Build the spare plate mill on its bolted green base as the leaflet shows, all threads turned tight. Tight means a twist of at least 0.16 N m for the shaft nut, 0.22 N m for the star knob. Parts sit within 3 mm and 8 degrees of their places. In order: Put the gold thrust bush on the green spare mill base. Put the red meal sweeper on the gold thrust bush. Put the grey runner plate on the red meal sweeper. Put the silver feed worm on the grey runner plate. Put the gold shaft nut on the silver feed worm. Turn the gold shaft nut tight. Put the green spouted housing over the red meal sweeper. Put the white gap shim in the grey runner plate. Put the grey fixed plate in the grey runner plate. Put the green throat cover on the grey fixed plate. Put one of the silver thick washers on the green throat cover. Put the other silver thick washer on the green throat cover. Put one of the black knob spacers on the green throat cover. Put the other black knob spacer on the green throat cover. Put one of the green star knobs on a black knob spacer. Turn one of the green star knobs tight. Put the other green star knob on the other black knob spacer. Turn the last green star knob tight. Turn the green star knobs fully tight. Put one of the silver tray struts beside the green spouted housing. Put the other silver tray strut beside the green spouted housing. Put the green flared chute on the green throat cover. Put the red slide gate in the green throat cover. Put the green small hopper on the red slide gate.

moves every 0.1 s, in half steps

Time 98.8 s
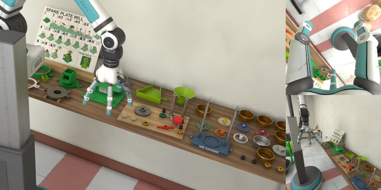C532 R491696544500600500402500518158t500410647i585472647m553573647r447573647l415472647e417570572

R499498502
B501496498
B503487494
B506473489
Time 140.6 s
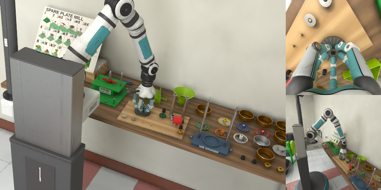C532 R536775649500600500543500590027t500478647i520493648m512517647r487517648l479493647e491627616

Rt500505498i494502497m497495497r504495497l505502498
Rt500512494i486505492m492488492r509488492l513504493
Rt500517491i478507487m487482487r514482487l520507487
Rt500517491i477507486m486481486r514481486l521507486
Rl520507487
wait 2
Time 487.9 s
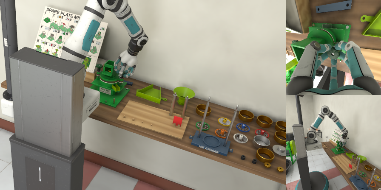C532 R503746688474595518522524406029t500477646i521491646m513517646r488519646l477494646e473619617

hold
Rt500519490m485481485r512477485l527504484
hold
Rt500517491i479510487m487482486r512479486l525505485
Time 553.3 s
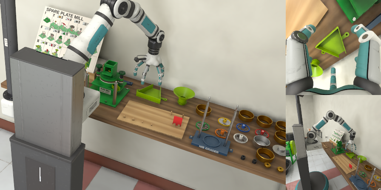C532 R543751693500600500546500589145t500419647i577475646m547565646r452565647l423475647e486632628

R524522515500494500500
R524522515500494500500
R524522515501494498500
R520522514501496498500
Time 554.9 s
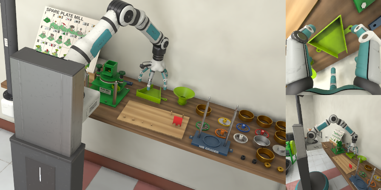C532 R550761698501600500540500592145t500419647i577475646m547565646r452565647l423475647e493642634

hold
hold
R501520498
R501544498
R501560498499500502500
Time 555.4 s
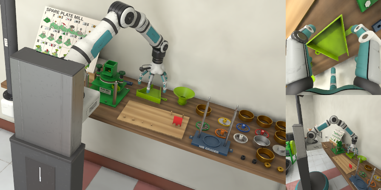C532 R550767698500600500540500592145t500419647i577475646m547565646r452565647l423475647e494644635

R501558498t500502499i498501500m499498500r501500499l501500499
R500546497t500505499i494502500m497495500r503497499l504501499
R500530497t500505500r504495500l507502500
R498514499t500504500i494501500m497495500r503496500
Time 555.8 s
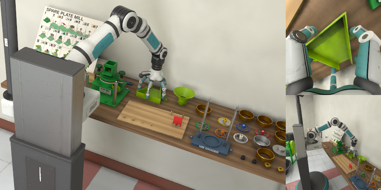C532 R550776698500600500540500592136t500424646i572477646m545561646r455561647l428477646e497650638

Ri495501500m497496500r503496500l505502500
R498498499t500502500r503497500l504501500
Rt500502500i497501500m497497500r503496500l504501500
Rt500503500i494502500m496495500r503496500l505502500
Rt500504500r503496500l505502500
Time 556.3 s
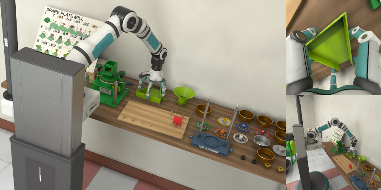C532 R550777698500600500540500592126t500427646i567478646m541557646r459557647l433478646e497650638

Rt500504500i499500500m497495500r503496500l501500500
Rt500499500m497495500r503496500l500499500
Rt500501500i497501500m499498500r501499500l502500500
Rt500507501i489503501m494493501r505493501l511503501
Rt500514501i482506500m490488500r509487500l518506500
Rt500517500i477506499m486483499r513483499l523507499
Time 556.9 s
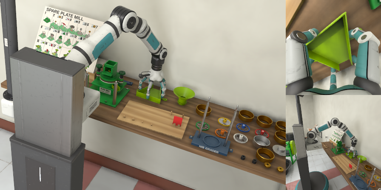C532 R550777698500600500540500592118t500429647i564480646m539552647r461552647l435480647e497650638

Rt500516500l521505499
Ri479502499m487486499r514486499l521502499
hold
Ri479501499m486487498l521500499
R498496499r515487498
R497478497
R492454493i479500499m485488499r516488499l521500499
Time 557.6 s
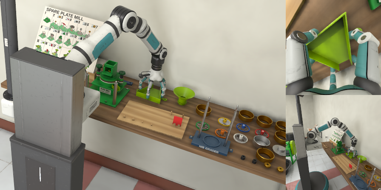C532 R550776698500600500540501592116t500429647i563482646m539550647r461551647l436482647e497649638

R476428488501498498500
R459412480i479499499m485489499r516489499l521499499
R447402476
R444402473m484489499l522498499
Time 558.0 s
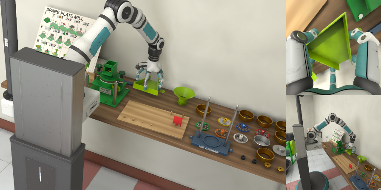C532 R543759694501600500539499592116t500429647i563481646m539550647r461551647l436482647e489636631

R443402475499498502500
R443404475i478498499r517489499l522497499
R437410472
R430416468i478497499m483490499r517490499l522497499
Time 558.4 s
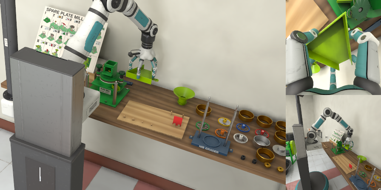C532 R530739689501600500538499592116t500429646i563481646m538550647r461550647l436481647e476622621

R422428465499498502500
R418442464
R408464460i477497499m483491499r518491499l522496499
R400480457499498502500
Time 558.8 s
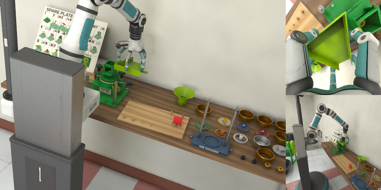C532 R512727682501600500538500593116t500429646i563481647m538550647r461550647l436481647e463613608

R397490454
R397494454i477496499m482492499r518492499l523495499
R399500452500498500500
R402506455
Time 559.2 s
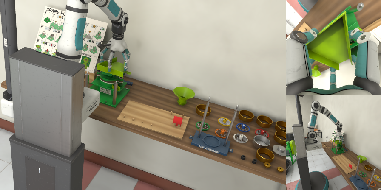C532 R490727673501600500536500593116t500428646i563480647m538550647r461551647l436481647e453609595

R416518462499498502500
R437530472i477496498m481493498r519493498
R466536484
R488532492
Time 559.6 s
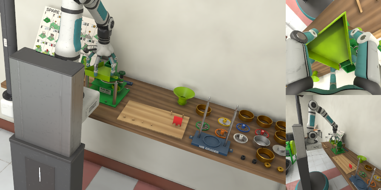C532 R476732667501600500536500593116t500428646i563480647m538550647r461551647l436481647e449608591

R500518497
hold
hold
Rm480493498r520493498
R501498498
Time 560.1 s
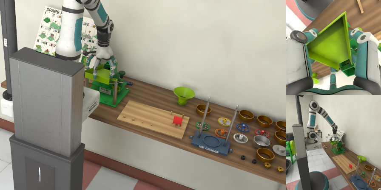C532 R476735667500600499536500593116t500428646i563480647m538550647r461551647l436481647e450608592

hold
R504498498
R504498498
hold
hold
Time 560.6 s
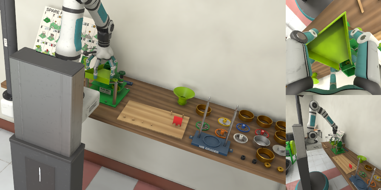C532 R476735667500600499536500593116t500428646i563480647m538550647r461551647l436481647e450608593

R503502505
R505504510502500501500
R505508510
R503508505
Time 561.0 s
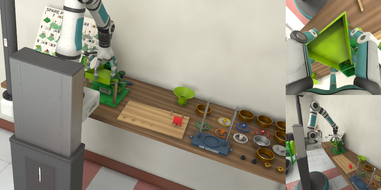C532 R477737669500600500535500593116t500428646i563480647m538550647r461551647l436481647e451608595

R503506503
R503504503
R503504500
R500504497
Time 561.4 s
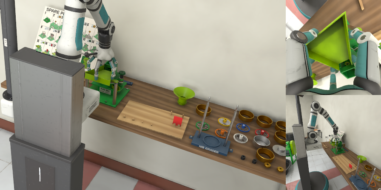C532 R477739669500600500536500593116t500428646i563480647m538550647r461551647l436481647e452609597

hold
hold
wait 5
R501502496
R501506496
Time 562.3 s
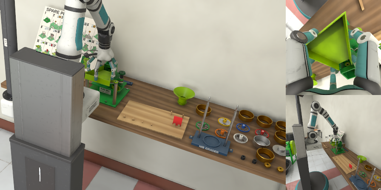C532 R477739669500600500536500593116t500428646i563480647m538550647r461551647l436481647e452609597

R501508498
R501508498
R501504498
hold
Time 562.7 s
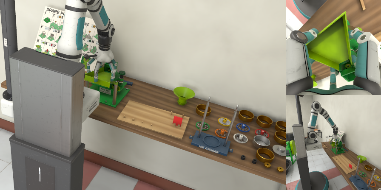C532 R477741669500600500536500593116t500428646i563480647m538550647r461551647l436481647e452609599

hold
R501500498t500508501i489500500m492495500r508495500l511500500
R500500500t500499500i500500501m500500501r500500501l500500501
Ri501500500m500501500r500501500l499500500
R501496498m500501500r500501500
R501474498t500499500i500499500m500501500l500499500
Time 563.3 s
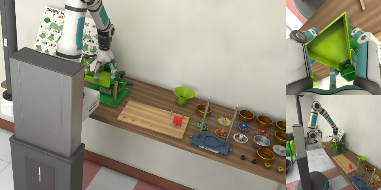C532 R477741669500600500536500593120t500426646i565481647m540551647r460552647l434481647e452609599

R504448498i501499500m500501500r500501500l499499500
R521434491t500496500i504497500m502505500r498505500l496497500
R544438480t500495500i507497500m505509500r495509500l493496500
R571464469i508497500m506510500r495510500l492496500
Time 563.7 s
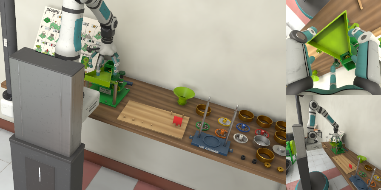C532 R481729668500600500536500593128t500423646i569478647m542555647r458556647l431479647e450608591

R592488460500498500500t500499500m504507499l495498499
R602502458
R599506458i501499500l500499500
R574518469498498499500m500501500
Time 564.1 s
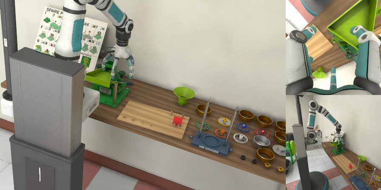C532 R501728659499600501535500594139t500422646i574477647m546562647r455562647l426476646e453608591

R547526479
R521520491
Rt500501500
R500500497
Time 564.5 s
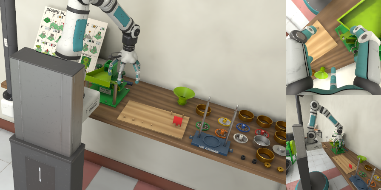C532 R507732657500600500534500594139t500422646i574476647m546563647r455562647l426476647e456609594

hold
hold
Rt500498501i506498499m501502501r499502500l494498499
Rt500494501i515495496m504505501r496505500l480494495
Rt500490501i528491490m506508500r494508500l473492491
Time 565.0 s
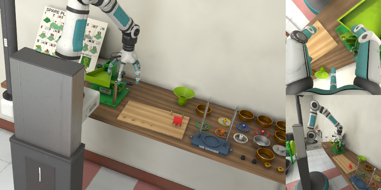C532 R507732657500600500534500594144t500420647i579474646m547565647r453565647l420474646e456609594

Rt500490499i530490486m506508499r494508499l470490485
Rt500494499l478493486
hold
Rt500499500i507498494l495498496
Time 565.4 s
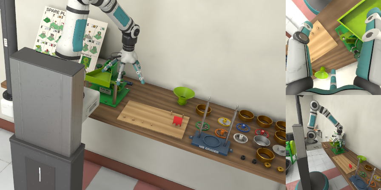C532 R507732657500600500534500594158t500410646i608465633m553573646r448572646l390464631e456609593

Rl498499498
R503500497t500503500i503499497m498498500r501498500
R514502493t500507500m496495500r504495500
R525504490t500510500m495493500r505493500
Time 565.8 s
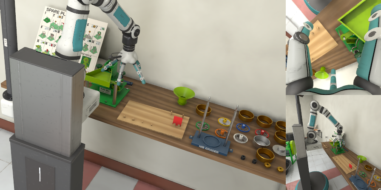C532 R508733656500600500534500594158t500413647i612463629m551571647r449570647l388463629e456609594

R530506486t500510500m494492500r506492500
R531506485t500509500m494492500r506492500
R531506485t500507500m494491500r506491500
R533506486t500505500m494491500r507491500
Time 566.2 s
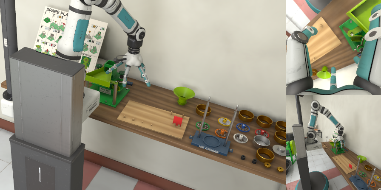C532 R515734653500600500534500594133t500426647i613463629m544561647r456560647l388463629e459609595

R533506486t500505500m493491500r507491500
R533506486t500506500m493491500r507491500
R531506485500498500500t500507500m493490500r507490500
R531506485t500508500m493490500r507490500
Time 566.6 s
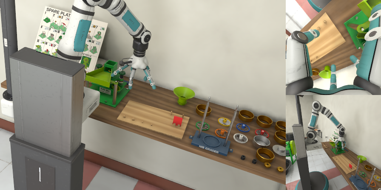C532 R522736651499600500533500594110t500433647i613463629m536550647r465549647l388463629e463610597

R531506485t500508500m493490500r507490500
R533506486t500508500m493490500r507490500
R532506488t500508500m493490500r507490500
R531506485t500508500m493490500r507490500
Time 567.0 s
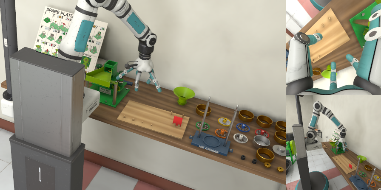C532 R528737648499600500533500594085t500442647i613463629m528538647r473537647l388463629e467611598

R531506485t500509500m493490500r507490500
R531506485t500510500m493491500r507491500
R530506486t500511500m493491500r507491500
R531506485t500512500m493490500r507490500
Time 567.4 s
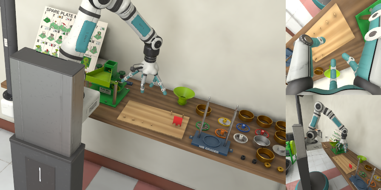C532 R535739645499600500533500594059t500454647i613463629m520527647r481527647l388463629e471613599

R531506485t500512500m493491500r506491500
R533506486t500511500m497495500r503495500
R532506488t500511500m497496500r502497500
R530506486500498500500t500511500
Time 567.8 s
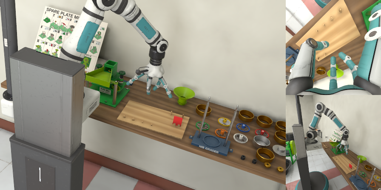C532 R542740642499600500533500594037t500469647i613463629m514519647r486519647l388463629e475614600

R531504485t500502499m498498499r502498499
R531506485t500505497i498501502m496495497r504495497l502501502
R531506485t500503500i501500500m500500499r501500500l499500500
R530506486t500502500i500500501m499499500r501499500l500500501
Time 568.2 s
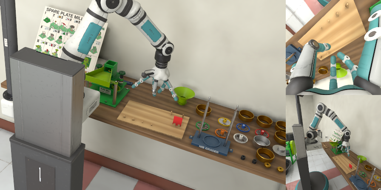C532 R549742639499600500532500595026t500476645i612464630m511516645r489516645l388463630e480616601

R530506486t500505498i497501503m498496498r502497498l503501503
R530506486t500510495i494502505m495492496r505492495l506502505
R530506486t500501501i501500499m502502501r498502501l499500499
R531504485t500498501i504499497m501502501r499501501l496499496
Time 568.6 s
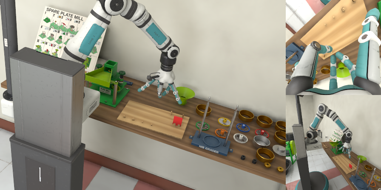C532 R556743637499600500532500595015t500483643i607466635m509512643r491512643l394465635e484618601

R531504485t500501500i503499497m499499500r501499500l497499497
R530506486t500498502i504499496m502503502r498503502l496499496
R532506488501498498500i503499497
R530506486l496499496
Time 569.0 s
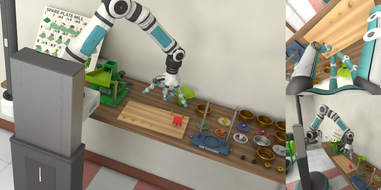C532 R563745634499600500532500595024t500479646i612464630m511516646r489516646l393465634e489621601

R531504485i501499499
R531506485
R530506486
R529506485
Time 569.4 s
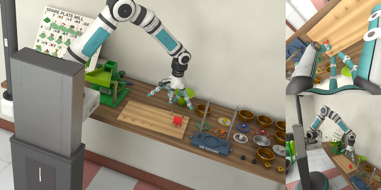C532 R570747631499600501531500595027t500478647i613463629m513517647r487517647l393465635e494624601

R530504486
R530504486
R530506486
R530506486
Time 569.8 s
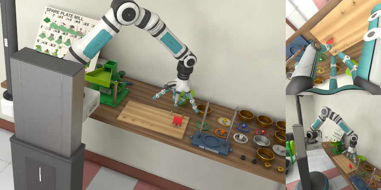C532 R577748628499600501531500595027t500478647i613463629m513517647r487517647l393466635e498627600

R526510488
R519512490498498499500
R511514494
R504514495
